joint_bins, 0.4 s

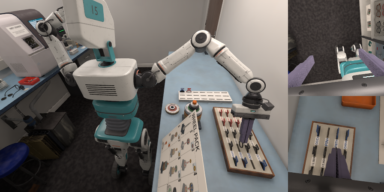R joints 152 50 74 86 21 48 -115, -138 -704 106, -41 1 -91, 1 100 0, 2. L joints 161 28 -118 84 149 -109 50, 335 163 433, 0 0 -100, 0 -100 0, 128. Torso joints 389. Base. Camera -566 -377 700, 75 22 -62, 20 -97 -11

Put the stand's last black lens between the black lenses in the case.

127 131 131 128 129 124 129 0 128 128 128 127 128 128 128 255 127 128 128 128
